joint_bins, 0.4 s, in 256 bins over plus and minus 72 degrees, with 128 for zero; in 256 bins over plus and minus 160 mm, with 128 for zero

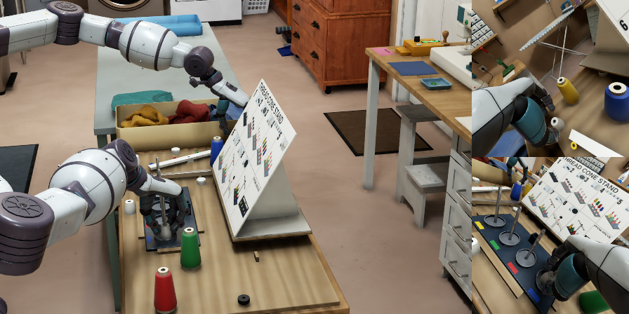R joints 94 57 -89 128 36 -62 63, 614 -121 58, 3 2 -100, 94 35 4, 20, tips 21 37 153, 34 76 155, 9 77 155. L joints 113 56 -102 77 88 -37 6, 879 418 78, 0 0 -100, -95 30 0, 39, tips 21 -28 153, 33 -88 155, 9 -88 154. Torso joints 443. Base. Camera 563 -1747 971, 13 90 -41, 99 -15 -2

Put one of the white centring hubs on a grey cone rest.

128 128 128 128 128 128 128 50 128 124 128 128 131 128 128 131 128 128 128 128 128 128 128 128 84 128 128 128 128 128 128 128 128 128 128 128 128 128
